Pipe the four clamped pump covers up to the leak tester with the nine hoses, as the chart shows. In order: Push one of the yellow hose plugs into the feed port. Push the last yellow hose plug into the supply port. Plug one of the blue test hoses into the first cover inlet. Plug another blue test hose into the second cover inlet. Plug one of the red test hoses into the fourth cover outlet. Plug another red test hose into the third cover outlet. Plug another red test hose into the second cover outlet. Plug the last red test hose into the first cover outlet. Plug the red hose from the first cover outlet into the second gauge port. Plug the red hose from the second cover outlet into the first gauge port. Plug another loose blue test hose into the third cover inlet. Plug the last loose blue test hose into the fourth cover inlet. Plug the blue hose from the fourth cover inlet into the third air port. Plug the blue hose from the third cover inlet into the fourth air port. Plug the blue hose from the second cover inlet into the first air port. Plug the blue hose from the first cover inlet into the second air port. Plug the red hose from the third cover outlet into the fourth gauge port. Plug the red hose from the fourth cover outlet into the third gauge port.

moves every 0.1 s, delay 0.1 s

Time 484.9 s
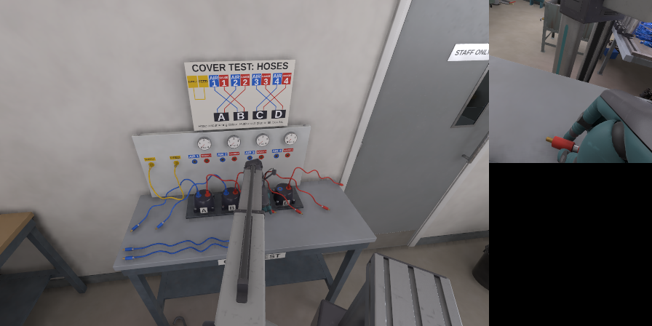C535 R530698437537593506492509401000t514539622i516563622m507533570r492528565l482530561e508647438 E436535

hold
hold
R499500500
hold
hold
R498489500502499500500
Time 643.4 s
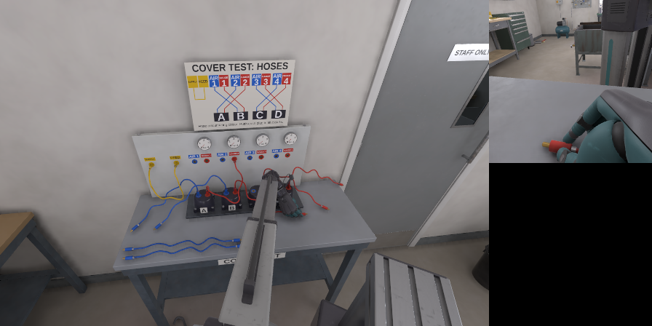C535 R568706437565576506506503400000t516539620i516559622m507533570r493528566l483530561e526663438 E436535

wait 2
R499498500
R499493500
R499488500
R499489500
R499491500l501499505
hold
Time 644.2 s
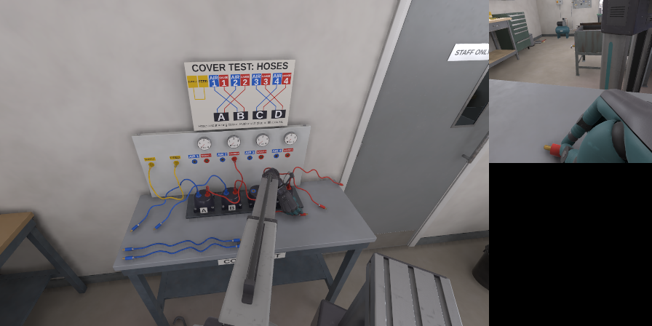C535 R568702437565576506506503400000t515545619i517553620m507533570r493528566l483530562e526659438 E436535

hold
R499499500l501500505
hold
Rl501500504
R496497500t500489503i499508502m500504517r499503514l500503501
R491494500499500500500t499485503i498512502
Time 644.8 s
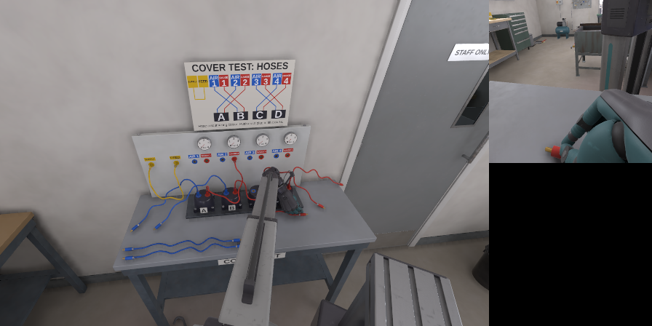C535 R568701437565576506506503400000t515545619i517553620m507533570r492529563l482528570e526659438 E436535

R486491500t499483503i498515503l501503500
R482488500498500501500i499510502r499501504
R482488500498500501500r500500502l501501500
R485490501498500501500l500501500
R490493501
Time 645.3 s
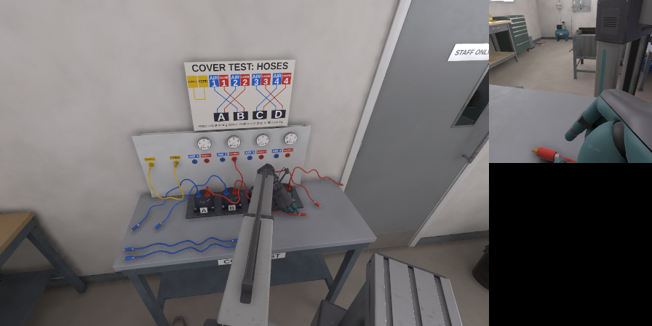C535 R561697437564577505506501400009t514528622i515567623m507537587r491531577l482531570e521655438 E436535

Rt501500500
R498499500t501501500i500499500
hold
Rt500501500
R502502499500499500500
R508508498499497500500
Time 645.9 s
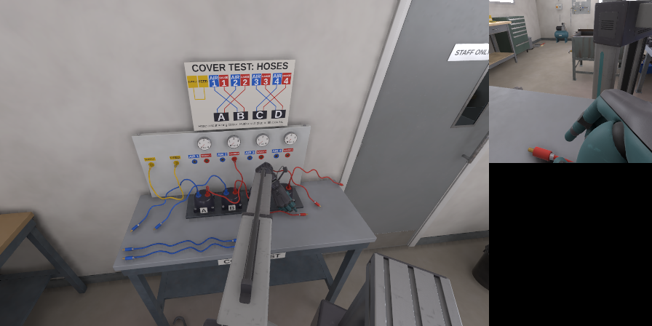C535 R559695438563577504506500400008t515528622i516566623m507537587r492531578l482532570e519654439 E436535

R514513498498496501500
R518516498497496501500
R516516498498496501500
R510514499
R506511499
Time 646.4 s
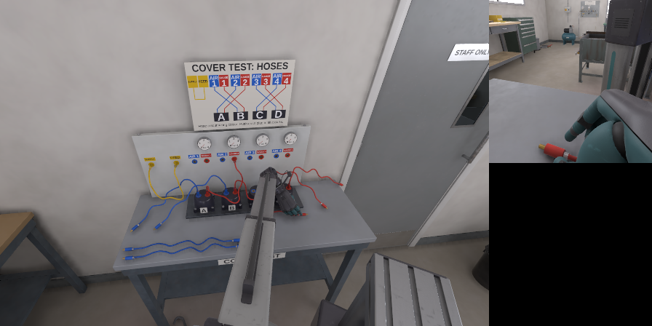C535 R566702437562578505512497401008t515528622i516566623m507537587r492531578l482532570e525660438 E436535

R504510500500499500500
R502508500
hold
hold
R500502500t496498501
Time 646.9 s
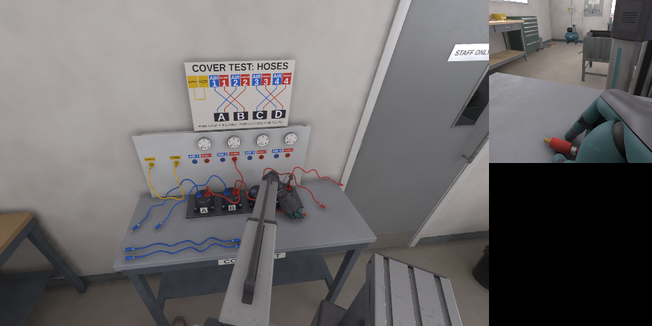C535 R569706437562578506514497401006t518530621i516566623m507537587r492531578l482532570e526664437 E436535

R500502500t495497501
Rt496500501i500496499
R500501500500500499500t497502501i501495499
R500501500500500498500i500497500
Rt497503500i499501500
Rt497504500i499502500
R499502500i500499500
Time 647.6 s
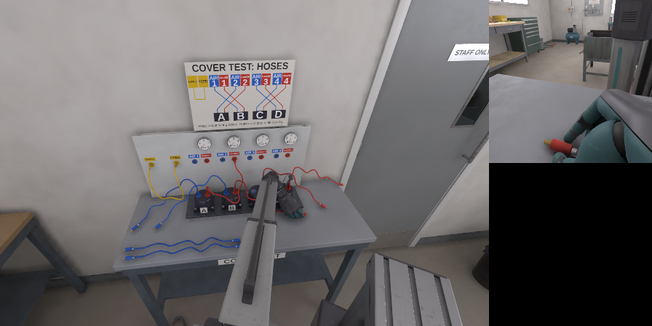C535 R569706437563577507514497401003t518532622i516563622m507537587r492531578l482532570e526664437 E436535

R499503500t497504500i501496499
Rt497504500i501495499
hold
Rt497505498i500499500r500500499
Rt498518492i502485496m500498496r500499496l501500497
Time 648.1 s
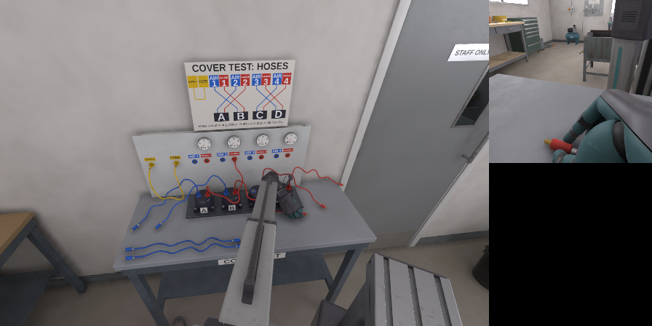C535 R569706437563577507514497401000t519535622i516561622m507537587r492531578l482532570e526664437 E436535

Rt501529484i505472489l502499496
R499502499t501529483i506468486m500498496r500499496
Rt501531483i507466484m500498496r500499496l502500496
Rm500498496r500499496l502500496
Rm500499496r500499496
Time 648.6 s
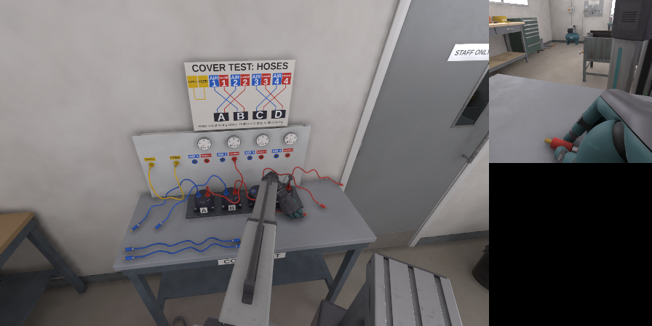C535 R569706437563577506514497401000t519539620i516560622m507535583r492530575l483531566e526664437 E436535

Rm500499497l502498502
Ri506467485
hold
Rl501500504
Rl501500505
hold
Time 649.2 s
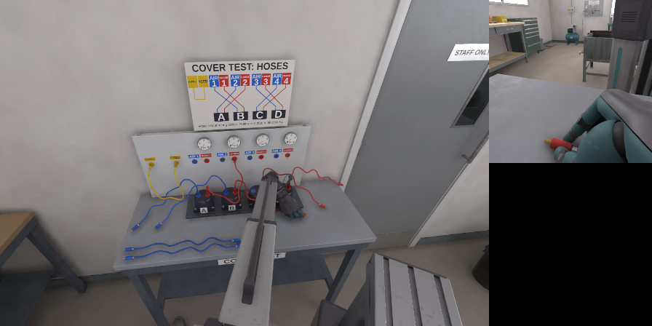C535 R569706437563577506514497401000t519539621i517560622m507533578r492529573l484529565e526664437 E436535

hold
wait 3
R499497500
R499492500
R499487500
R498488499i504477489l500500505
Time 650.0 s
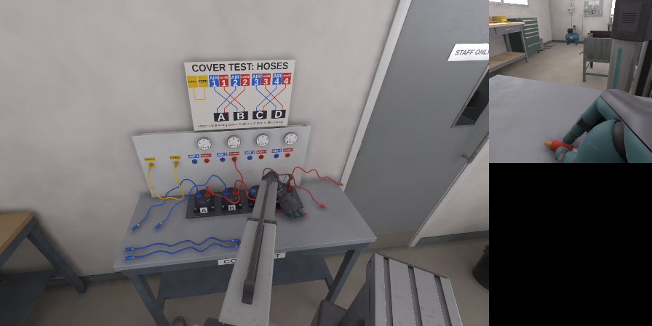C535 R569705437563577506514497401000t518539621i517559622m507533578r492529573l484528567e526663437 E436535

R499491500i504476488
Rl501501504
hold
hold
R493495499t497492503i499506502m500502507r499502506l500503500
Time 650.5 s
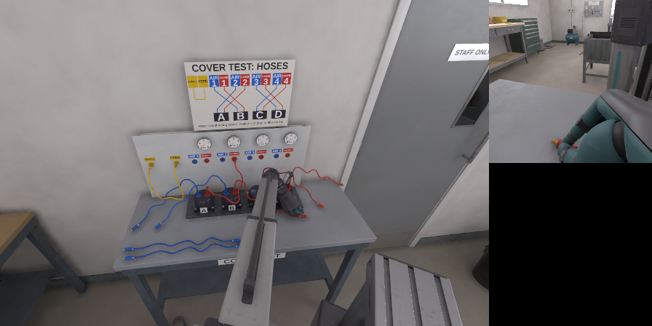C535 R569701437563577506514497401000t518544619i518553620m507533578r492529571l482528571e526660437 E436535

R487491499500500501500t497488503i498510502
R483488500499500502500t497485502i498513502m500502507r499502506
R481487500t498487501i498511502m500502506
R483488500500501501500l501502500
R487490500t500497500
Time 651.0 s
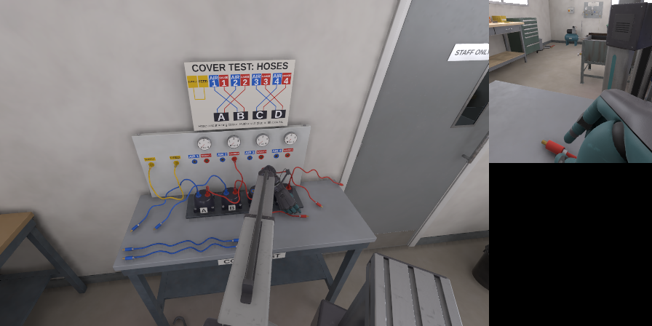C535 R563697437561579506514496401004t515531622i516565623m507535585r491532578l481530571e521656437 E436535

R493494500500500501500
R497498500
hold
Rt500501500i500499500
R500501499
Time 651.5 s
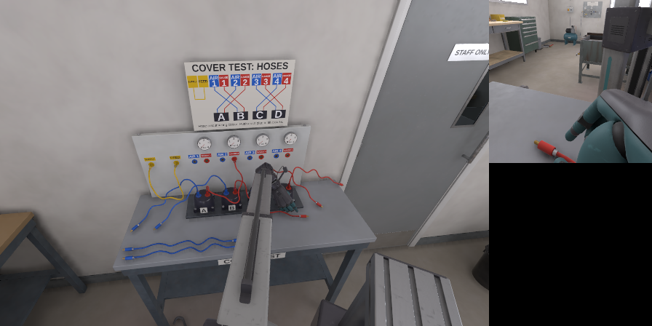C535 R559695437560579506513497401009t515528622i515567623m507536587r491532578l482532571e519653437 E436535

R505506498500502499500
R510511496500504499500
R515515495500506499500
R516517494500506499500
R512517496500504500500
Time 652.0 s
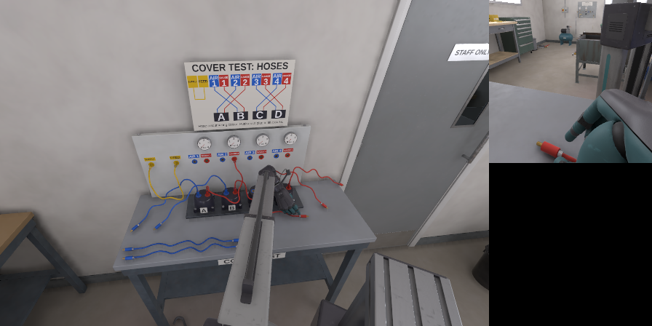C535 R564699436562579502508497400008t515529622i515566623m507536587r491532578l482532571e524657438 E436535

R508514497500502500500
R505511499
R503509499
R501506500
hold
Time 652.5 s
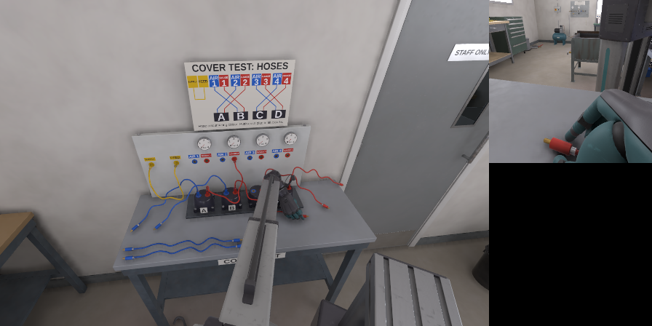C535 R568706434562578500504497400007t517530621i515566623m507536587r491532578l482532571e529663438 E436535

Rt496498501
Rt495497502
Ri500498500
R500502500500500499500t497501501i501495499
Rt497502501i501495499
R500502500499500499500t497503500
Rt497503500i500502500
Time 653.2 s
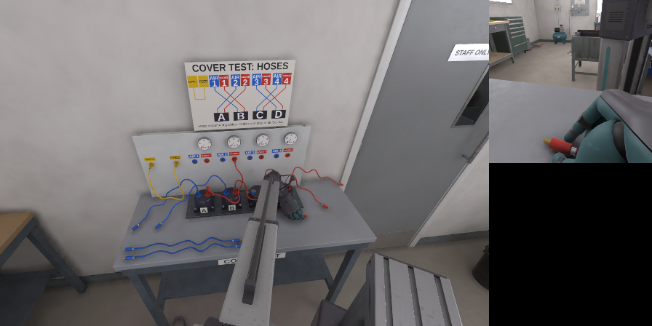C535 R569706435563578501504497400003t518531622i516563622m507536587r491532578l482532571e529664438 E436535

R500503499t496503500
Rt496503500i499504501
Ri499503501
Rt496503500
Rt496503500i500498500
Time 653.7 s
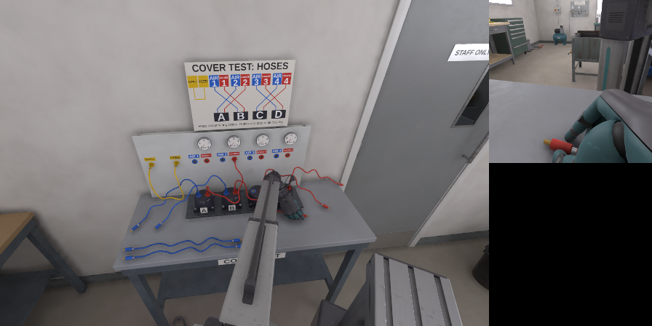C535 R569706435563577500504497400001t519535622i515565623m507536587r491532578l482532571e528664438 E436535

Rt496503500i501496499
Rt496503500i501495499
Rt496503500i501497499
Rt496503498i499500500m500500499r500499499l501500499
Rt497512494i501491498m500499497r500499496l501500497
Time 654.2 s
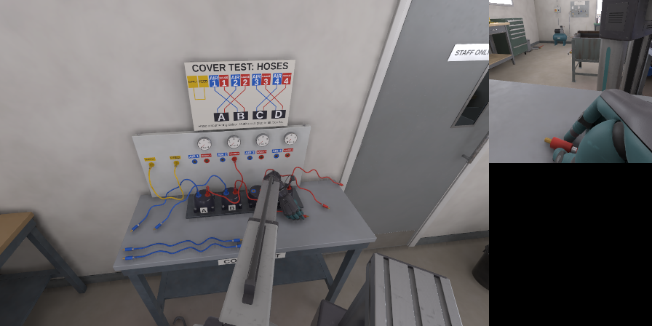C535 R569706434563577500504497400000t520537622i516563622m507536587r491532578l482532571e528664438 E436535

Rt499520490i503482495m500498496l502499496
Rt500520491i504479494m500498496r500499496l502499496
R499502500500500500500t500518492m500498496r500499496l502500496
Ri502479493m500498496r500499496l502500496
Ri501479493m500498496r500499496l501500496
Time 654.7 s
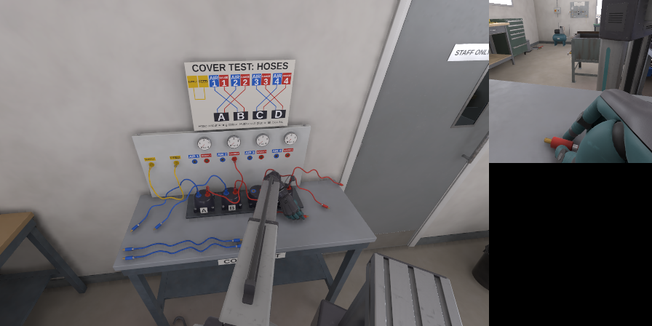C535 R569706434563577500504496400000t519540620i518563622m507534583r491531575l483531566e528664438 E436535

Rm500499496r500499496l501499496
Ri503480494m500499496r500499496l501499496
Rm500499496r500499496
Rm500499496r500499496l500500498
hold
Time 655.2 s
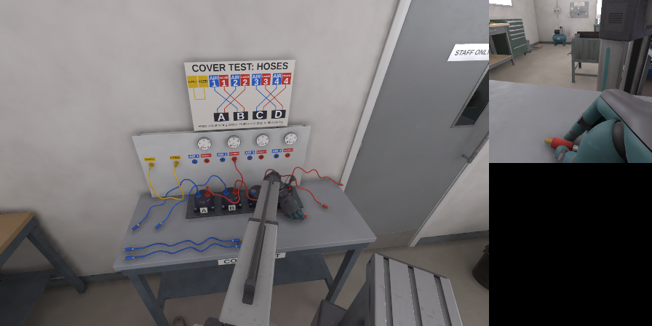C535 R569706434563577500504496400000t519540620i516562622m507532577r492529569l484530560e528664438 E436535

R499499500t500517492m500500497r500500496l500501499
R499496500
R499492500m500500497r500500497l501501499
R498490500t500511496i502487497m500500497r500500497
R498493500t499505498i501494498r500500497
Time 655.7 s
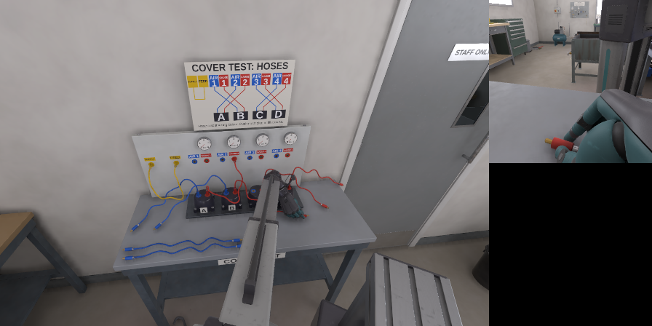C535 R569704434563578500504496400000t519540620i516562622m507532572r492529565l483531557e528663438 E436535

Rm500501498
hold
Rt500507498i501492499
hold
Rt501509497i502489498
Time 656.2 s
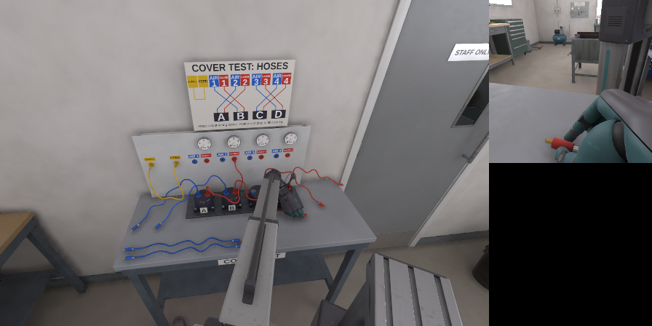C535 R569703434563578500504496400000t518539621i516563622m507533570r492529564l483531556e528662438 E436535

R499498500t501513495i502485496
R499496500t501515494i502485496l500500501
R499495500t501518493i502483495
R499496499i503483495
R499496499
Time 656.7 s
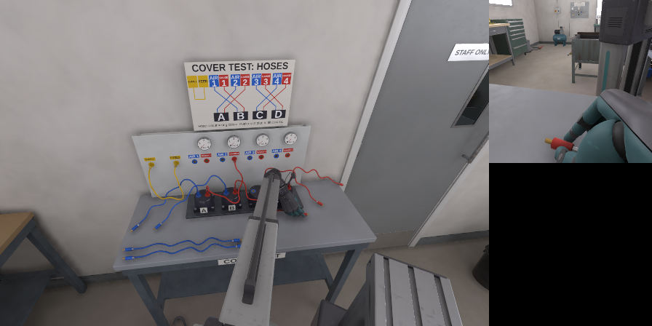C535 R569702434563578500504496400000t518540621i516562622m507533570r492528564l483531556e528661438 E436535

R499496499i503482495
hold
hold
hold
hold
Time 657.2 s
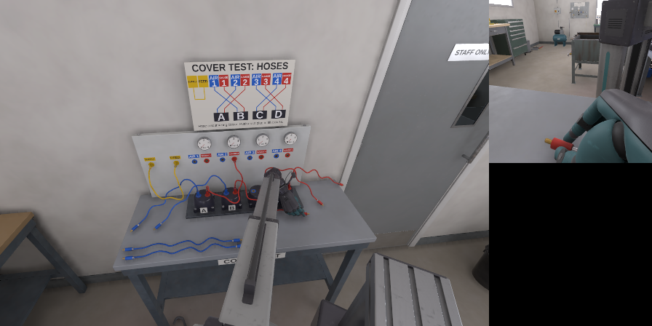C535 R569701434563578500504496400000t518539622i516561622m507533570r492528564l483531556e528660438 E436535

hold
Rt502518492i502484495l501500506
hold
hold
Ri503483495l502499505
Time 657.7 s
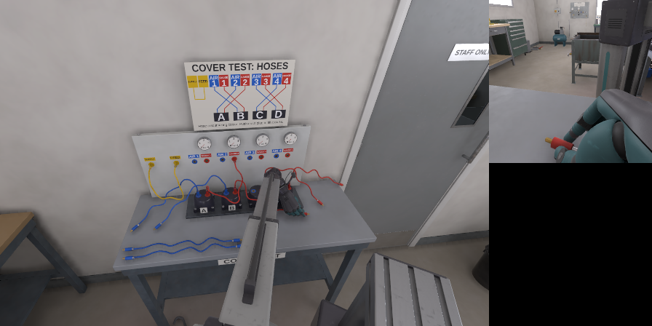C535 R569701434563578500504496400000t519540622i516562622m507533570r492528565l483531559e528660438 E436535

hold
Rt501517493l502500504
hold
hold
hold
R496488500501499500500
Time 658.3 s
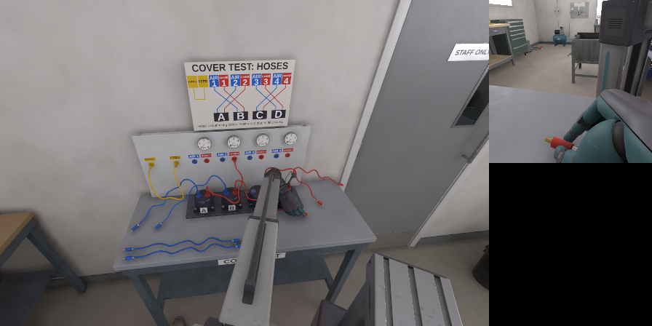C535 R569701434563578500504496400000t519540622i516562622m507533570r493529565l483530563e528660438 E436535

R492477499502498501500
R483468497503494502500
R474463496505490504500
R467460496507488505500
R464459496508486505500
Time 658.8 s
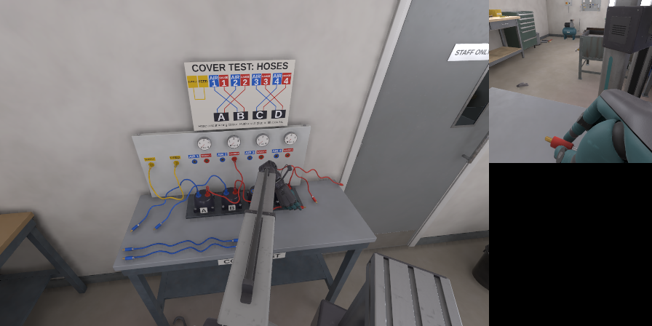C535 R562689434560579509512501401000t519540622i516562622m507533570r493529564l483530563e522647432 E436535

R463459495509485504500
R463460495509485504500
R464460495508485504500
R464461496508485504500
R463461496509485504500
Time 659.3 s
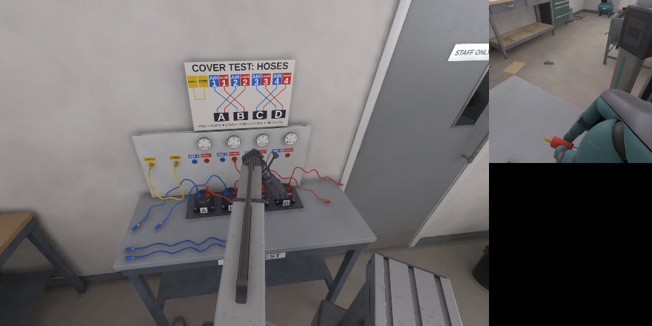C535 R541666433546580538540520410000t519540622i516562622m507533570r493529564l483530564e505624414 E436535

R463461496509485504500
R463461496509484503500
R464461496510484503500
R464461496510484502500
R464461496510484502500
